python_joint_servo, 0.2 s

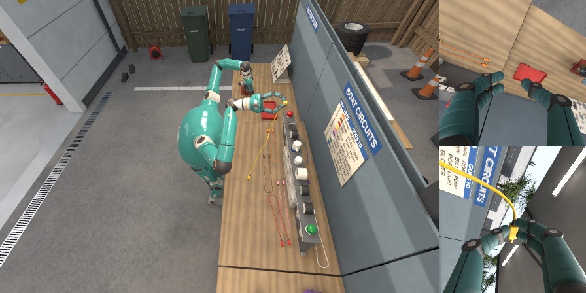R joints 130 85 -49 113 49 -85 30, 448 -280 1580, 97 -13 18, -10 47 88, 7, tips 0 -12 145, 12 12 146, -12 13 146. L joints 145 110 -101 126 110 -99 -26, 337 370 1154, 21 7 -98, -35 94 -1, 28, tips 0 23 145, 12 -22 146, -12 -22 146. Torso joints 466. Base. Camera 261 -1024 2197, -10 61 -78, 99 7 -7
right.servo_j([2.275, 1.486, -0.848, 1.973, 0.856, -1.481, 0.517])
right.gripper.move(0.007)
right.move_thumb(0.000, -0.012, 0.145)
right.move_index(0.012, 0.012, 0.146)
right.move_middle(-0.012, 0.013, 0.146)
left.servo_j([2.530, 1.924, -1.766, 2.198, 1.912, -1.732, -0.461])
left.gripper.move(0.028)
left.move_thumb(0.000, 0.023, 0.145)
left.move_index(0.012, -0.022, 0.146)
left.move_middle(-0.012, -0.022, 0.146)
torso.move(0.466)
base.move(0.000, 0.000, 0.000)

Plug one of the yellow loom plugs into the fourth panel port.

right.servo_j([2.278, 1.487, -0.849, 1.971, 0.848, -1.475, 0.517])
right.gripper.move(0.000)
right.move_thumb(0.000, 0.010, 0.133)
right.move_index(0.012, -0.006, 0.138)
right.move_middle(-0.012, -0.005, 0.138)
left.servo_j([2.532, 1.926, -1.765, 2.199, 1.912, -1.733, -0.461])
left.gripper.move(0.029)
